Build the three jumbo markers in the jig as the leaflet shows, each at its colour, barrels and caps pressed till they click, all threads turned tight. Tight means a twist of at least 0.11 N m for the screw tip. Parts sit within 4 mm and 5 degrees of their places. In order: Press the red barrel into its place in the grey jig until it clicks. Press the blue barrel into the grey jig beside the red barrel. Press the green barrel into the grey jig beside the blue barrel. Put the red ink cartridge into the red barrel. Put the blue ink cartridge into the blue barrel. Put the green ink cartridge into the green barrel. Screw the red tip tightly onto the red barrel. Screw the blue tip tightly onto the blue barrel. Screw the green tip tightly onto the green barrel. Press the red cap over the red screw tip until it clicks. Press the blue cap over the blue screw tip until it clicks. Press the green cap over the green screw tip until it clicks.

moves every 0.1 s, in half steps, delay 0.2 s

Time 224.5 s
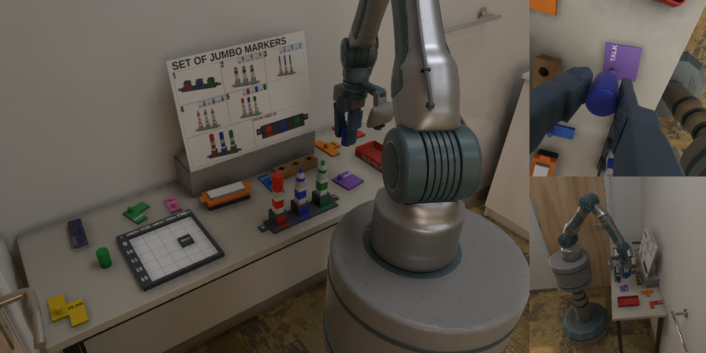C535 R554660523501600500554500416027e560518465

R424464411
R422464410
R422464410
R427468413
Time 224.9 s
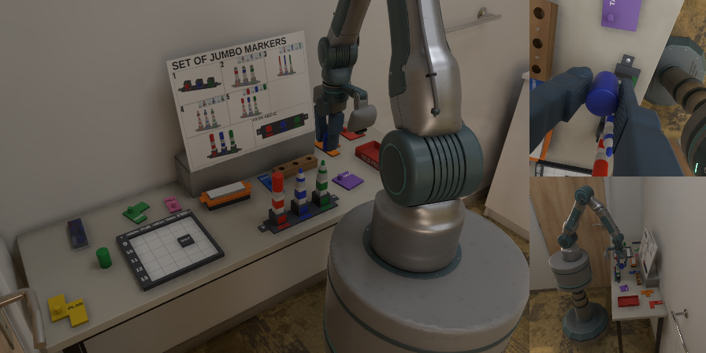C535 R539653506501600500554500416027e553510451

R439488428
R455510448
R475522472
R490522489
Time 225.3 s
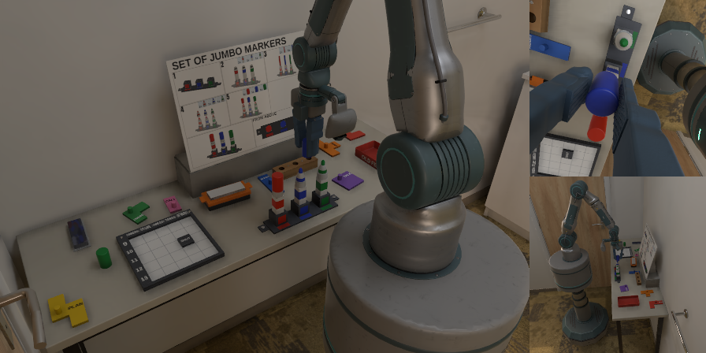C535 R526649490501600500554500416027e549506442

hold
hold
R500498500500500500500
hold
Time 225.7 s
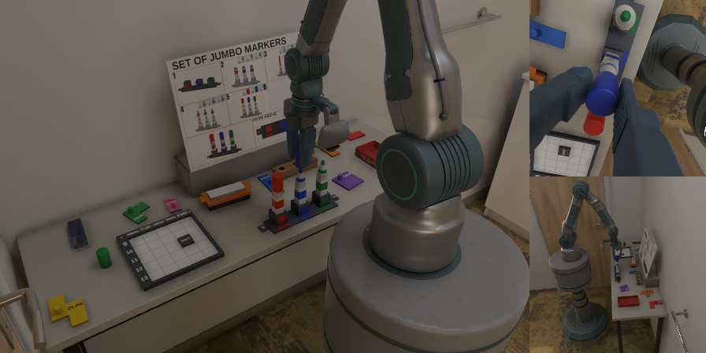C535 R524653488500600499554499416027e547507444

hold
R501500498
R502504497497500501500
R502508497
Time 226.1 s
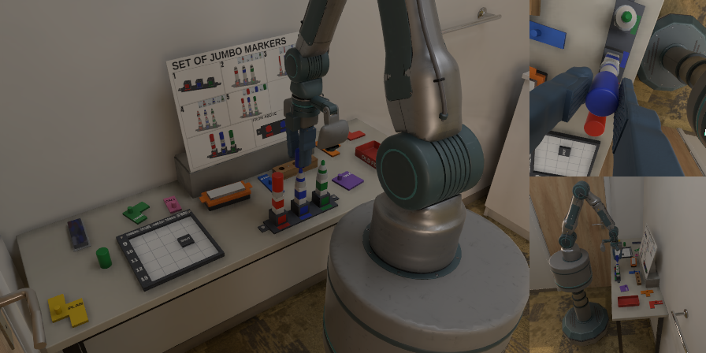C535 R523653488500600499554499416027e547508445

R501510498
R501510498
R501510498
R501510498
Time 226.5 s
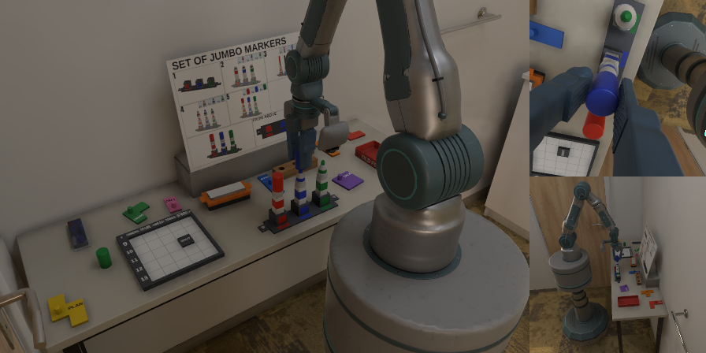C535 R524655488500600498554498416027e546509447

R500510496
R500510496
R499510497
R501510498
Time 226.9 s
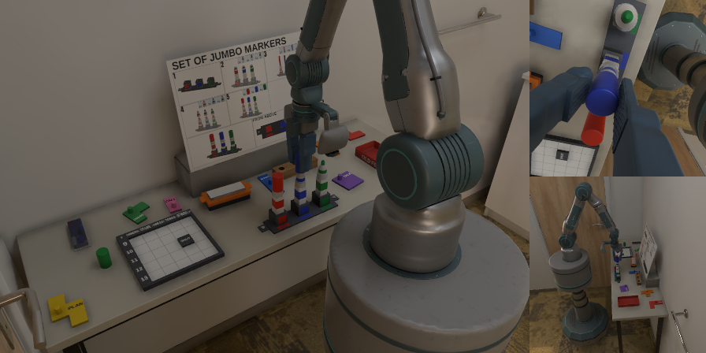C535 R524657488500600498554498416027e545510449

R501510498
R501510498
R501510498
R501510498
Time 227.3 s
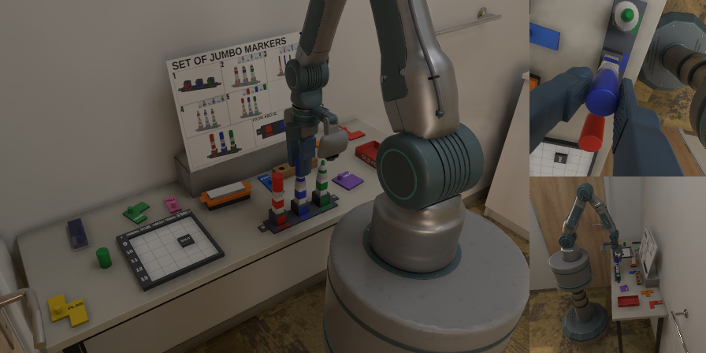C535 R524660488500600498554498416027e544511451

R499510497
R499510497
R499510497
R501508498
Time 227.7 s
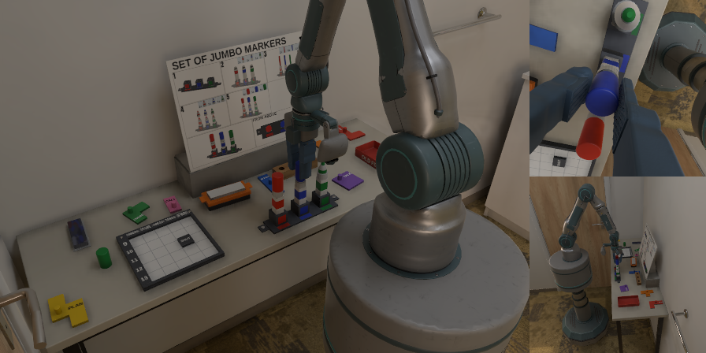C535 R524662488500600498554498416027e543513453

R501508498
R501508498
R501510498
R501512498
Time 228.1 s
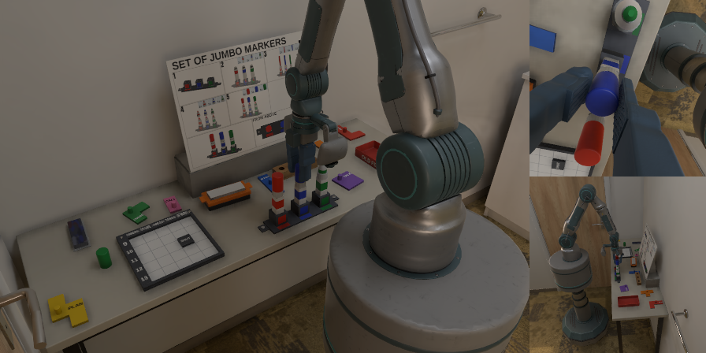C535 R524664488500600498554499416027e542513454

R499514497
R499516497
R499520497
R501498498500500500500
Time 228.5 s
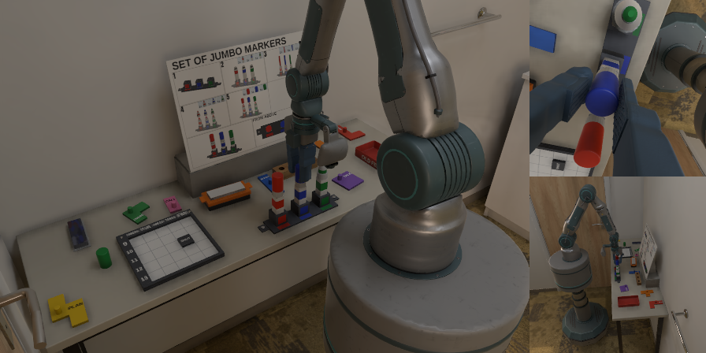C535 R524664488500600499554499416027e542514454

hold
hold
hold
hold
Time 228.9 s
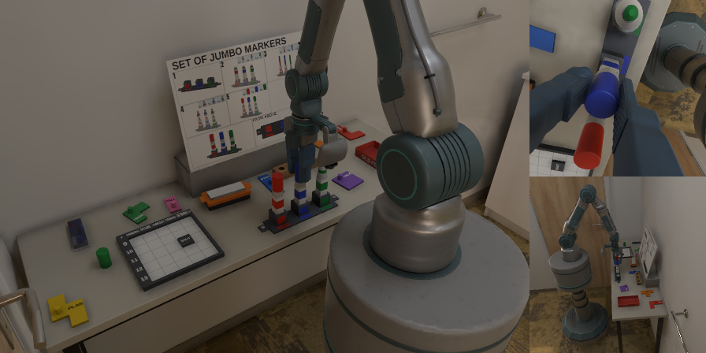C535 R523665488500600498554498416027e542514454

hold
R501494498500500500500
R501492498
hold
hold
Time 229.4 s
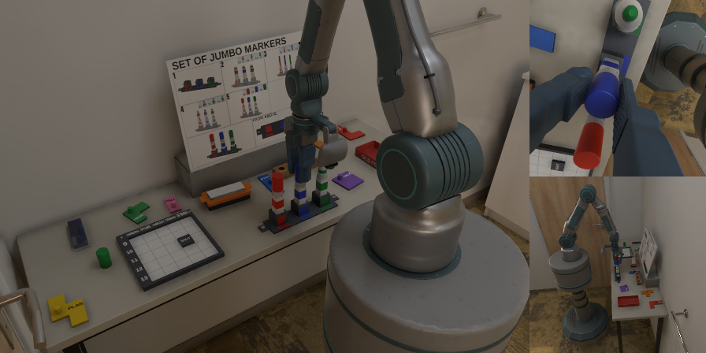C535 R524665488500600498554498416027e542514454

hold
R502492497
hold
R502496497
R501500498
R501504498
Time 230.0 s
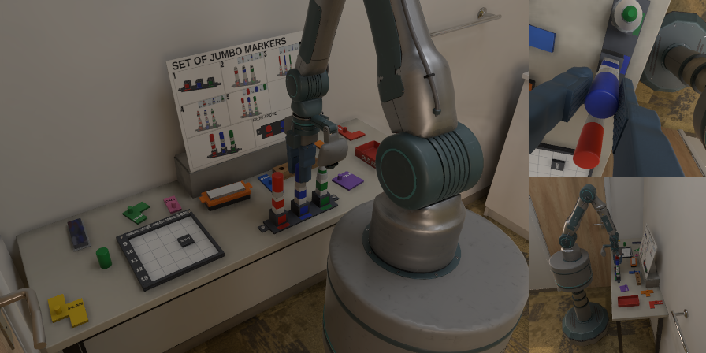C535 R524664488500600498554499416027e542514454

R501506498
R502510497
R502512497
R502514497
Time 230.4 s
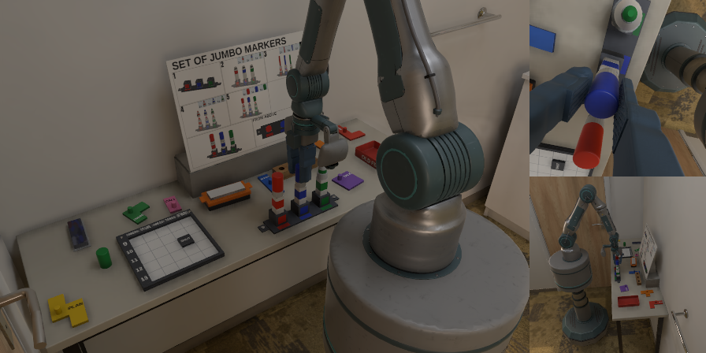C535 R524665488500600498554499416027e542514455

R501516498
R501518498
R502520497
R500522496
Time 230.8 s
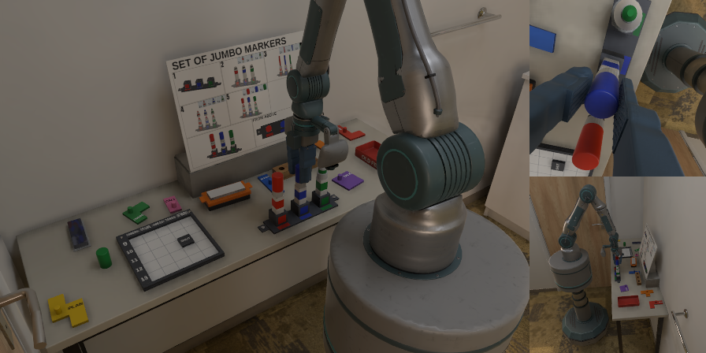C535 R524665488499600499554499416027e542514455

hold
hold
hold
R501498498500500500500
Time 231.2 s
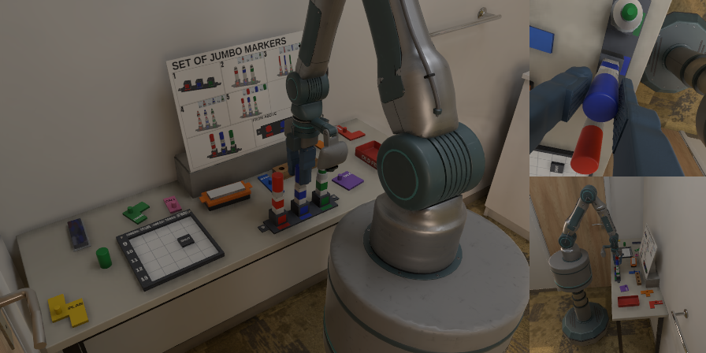C535 R524666488500600499554499416027e541515456

hold
hold
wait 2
R501498498
hold
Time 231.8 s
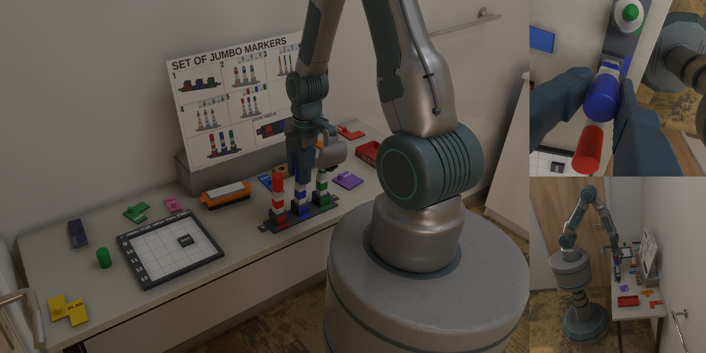C535 R524666488500600499554499416027e542514455

hold
R501498498500500500511
R501502498
R502510497
R502514497
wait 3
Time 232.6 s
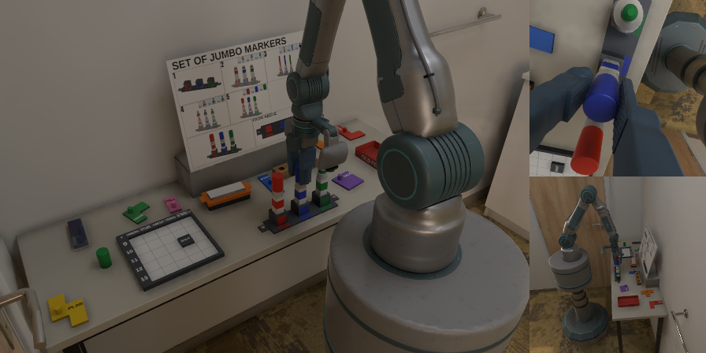C535 R524666487499600499554500416028e541515456

hold
hold
R500488496
R502476494
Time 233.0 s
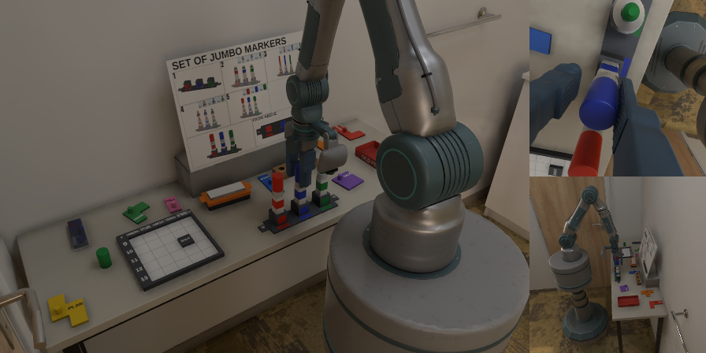C535 R524668488500600498554499416038e541516457

R503452495
R500430493
R483412489
R460412482
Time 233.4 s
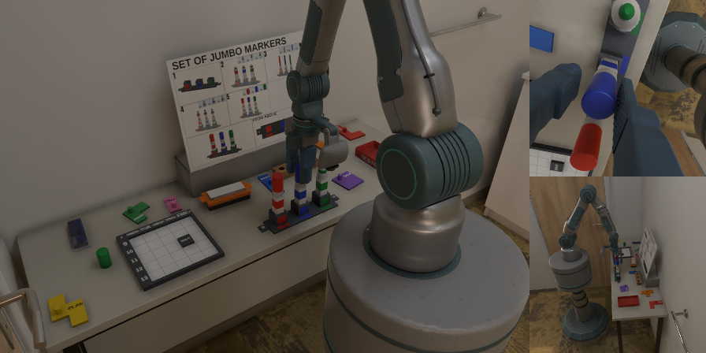C535 R524662487500600499554499416038e545511450

R428444471
R404484461
R391514455498498499500
R389522456
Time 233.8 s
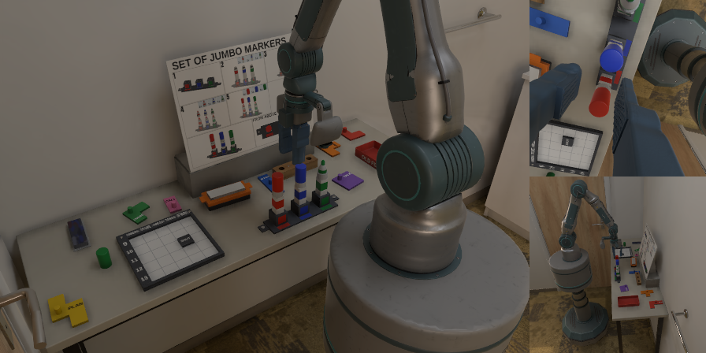C535 R514648483500600499554499416038e543506439

R390524453
R390524453501500503500
R390524453
R392526454
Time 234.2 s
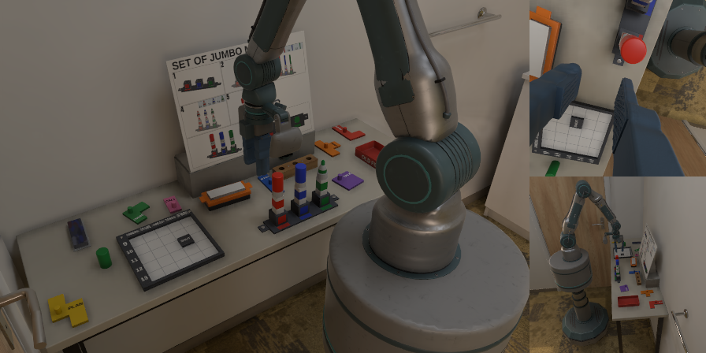C535 R492652474501600499554498416038e530511438

R392526454499500502500
R392526454
R392524454
R392524454
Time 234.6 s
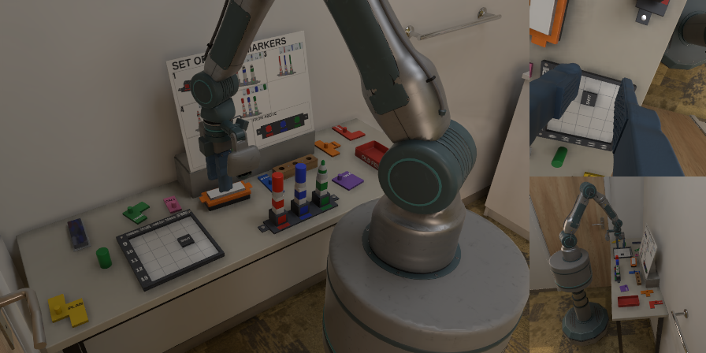C535 R471657466501600499554499416038e516517436

R392524454
R392526454501500503500
R393526455
R393526455
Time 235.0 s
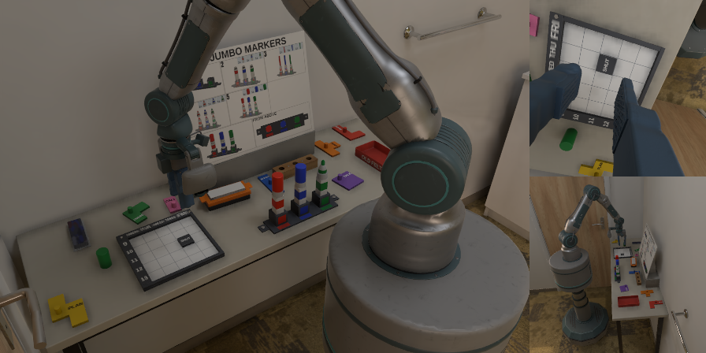C535 R449662457501600499554499416038e502526433

R393524455
R393524456
R393524455501498503500
R399526457
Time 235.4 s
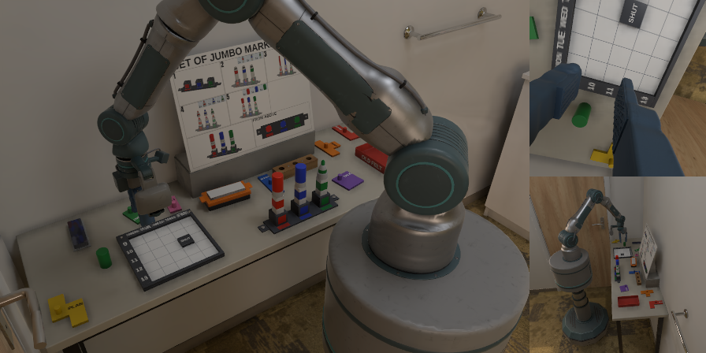C535 R427667448501600500554499416038e490538428

R420536465
R448544478
R476540489
R492526497
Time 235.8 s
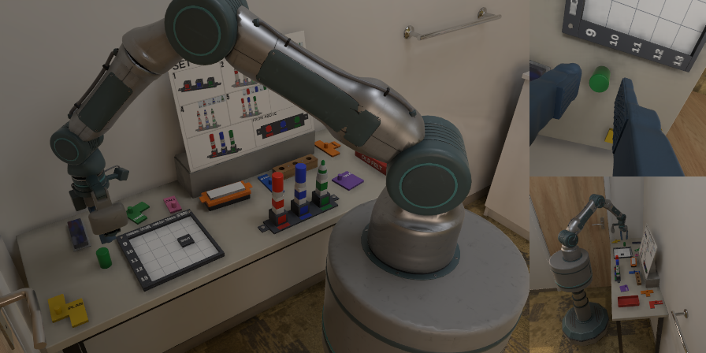C535 R408674440501600500555500416038e480551424

R500512500
hold
R503498499500500500500
hold
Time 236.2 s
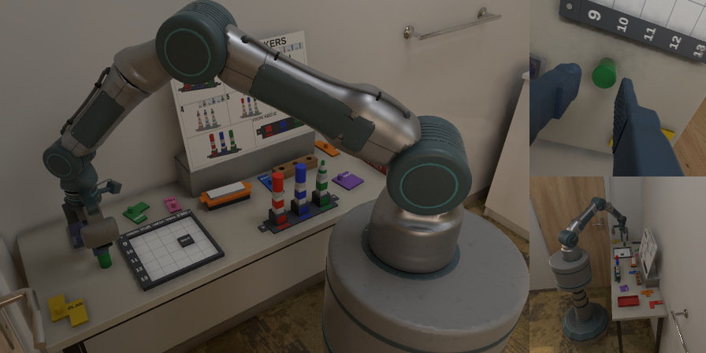C535 R406679439500600500555500416038e478554425

hold
R507510500
R511524502501502503500
R509542504
R504550505
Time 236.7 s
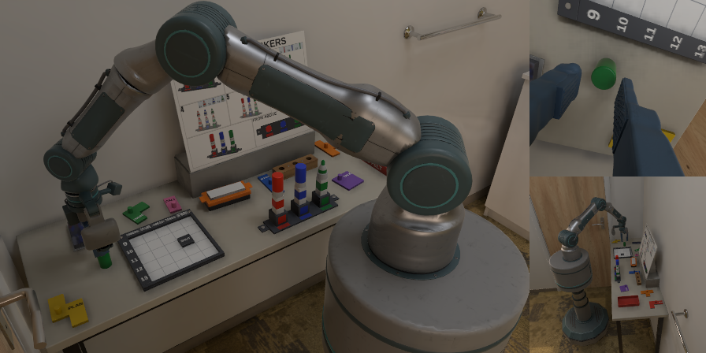C535 R407681439500600500555500416038e478555425

R500544504
R501526503
R502508501
hold
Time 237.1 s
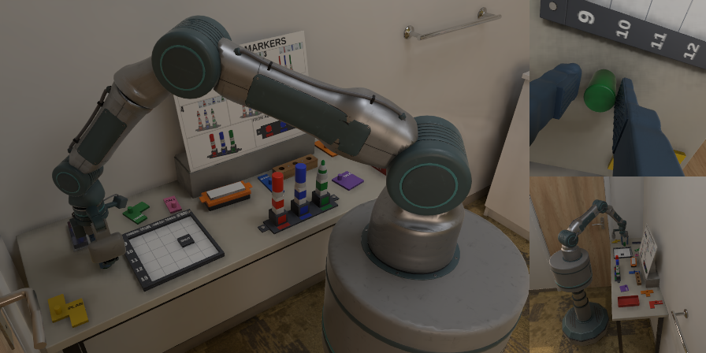C535 R407690440500600500554500416038e475561426

hold
R502496501500500500477
hold
R503498499
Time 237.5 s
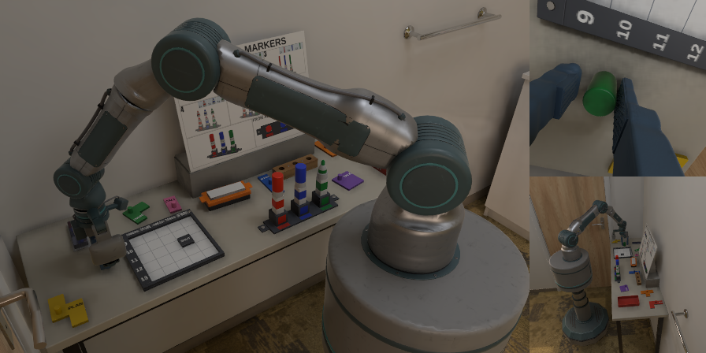C535 R407691440500600500554500416038e475561426

hold
R503498499
hold
hold
R503484499
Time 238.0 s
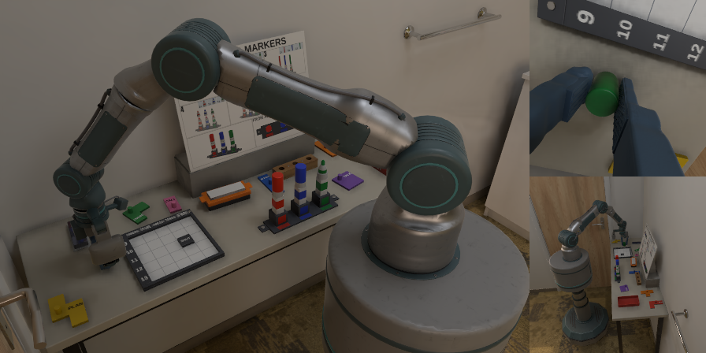C535 R407691440500600500554500416027e475561426

R504468500
R510438504
R521416508
R548410518
R574422529
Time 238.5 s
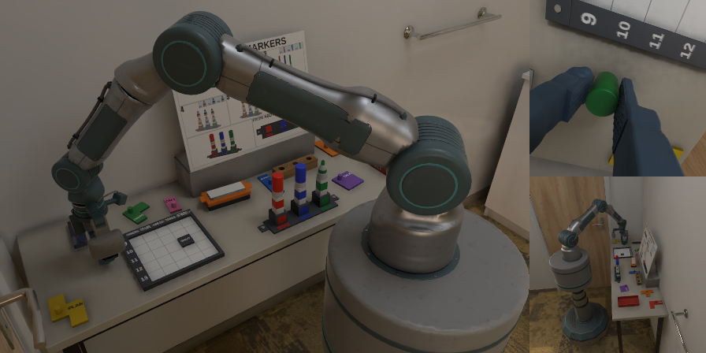C535 R408683441500600501554501416027e479553426

R596444540
R604460545
R609470546
R610470544
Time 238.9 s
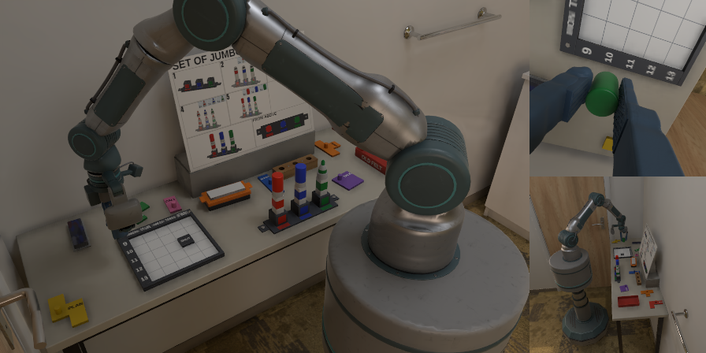C535 R423669447499600500554501416027e491537429

R611470545
R611470545
R610472547
R608472546
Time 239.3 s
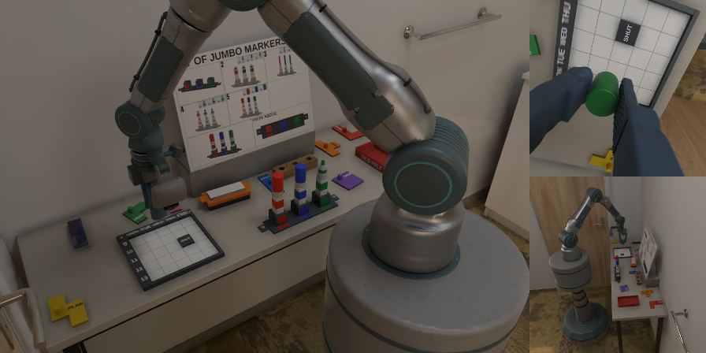C535 R444664456499600500554501416027e503525433

R610472547
R610470547
R610470547499498497500
R609470546
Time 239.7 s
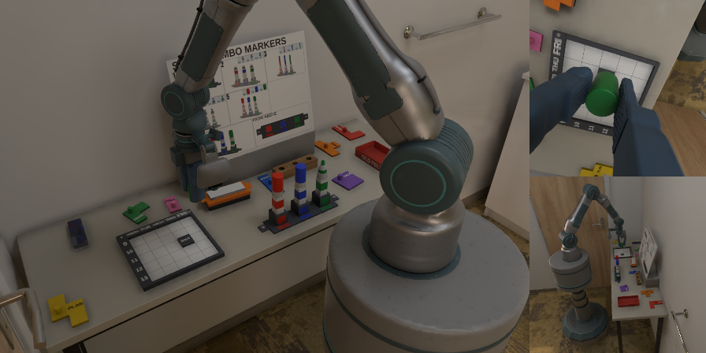C535 R466658466499600500554501416027e517517437

R609472544
R611472546
R611470546
R608470547
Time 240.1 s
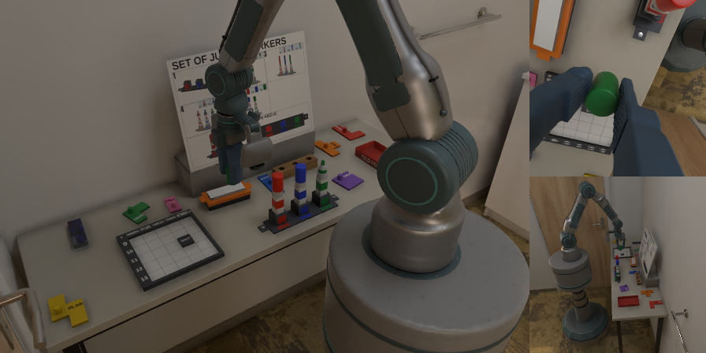C535 R488653475499600499555500416027e531510439

R609472545
R608472547
R611470546
R609472545
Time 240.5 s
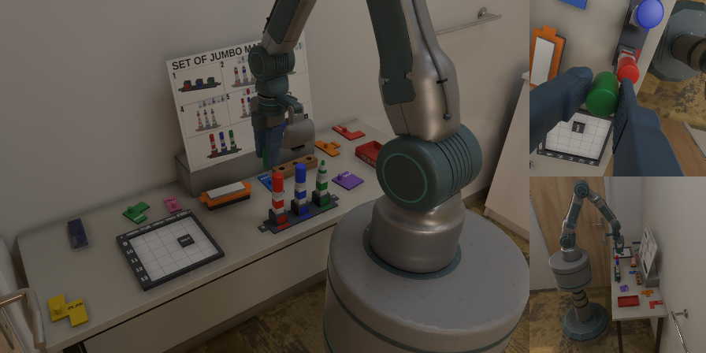C535 R509648484499600499555500416027e545506439

R609482545
R603498543
R575528532
R543550518
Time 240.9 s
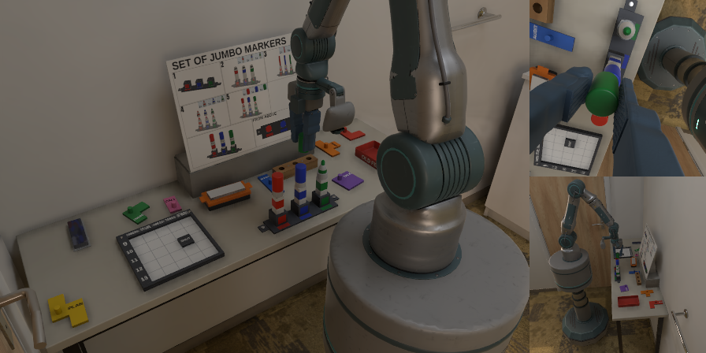C535 R531643493499600499555500416027e555504440

R517548506
R504530501
hold
R499502497
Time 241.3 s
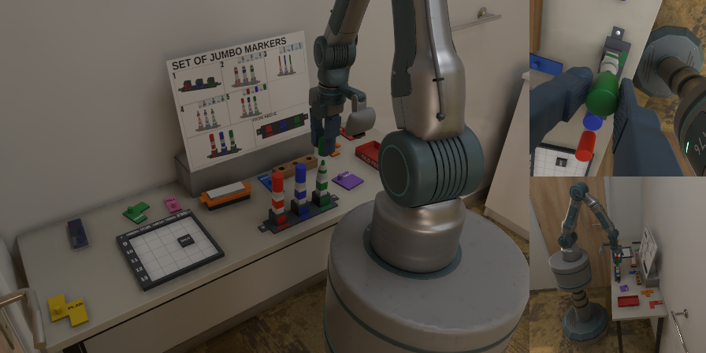C535 R539652497500600499555499416027e554508448

hold
hold
hold
hold
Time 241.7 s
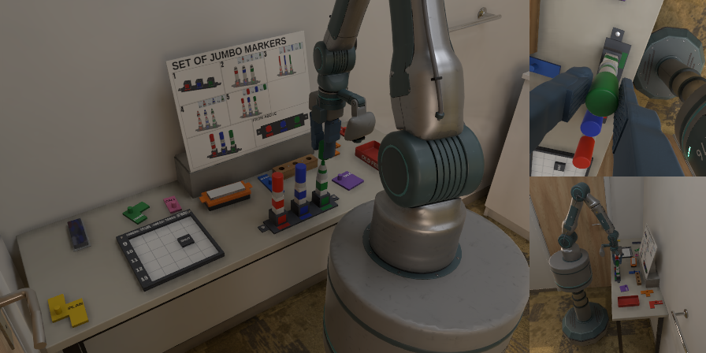C535 R539653497500600500555500416027e554508449

R499502497
R499506497
R499510497
R499510497502500501500
R499510497
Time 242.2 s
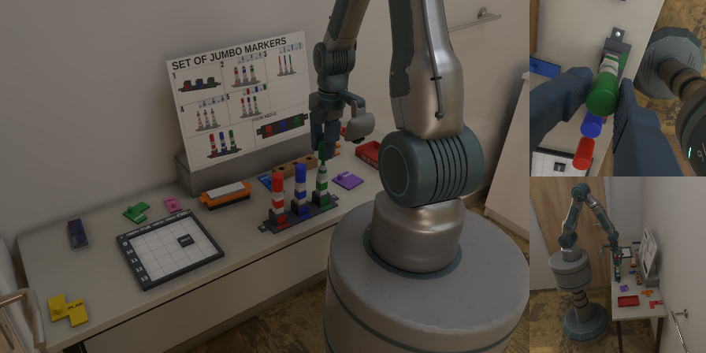C535 R539654497500600500555500416027e554509450

R502510497
R502510497
R499510497
R499510497
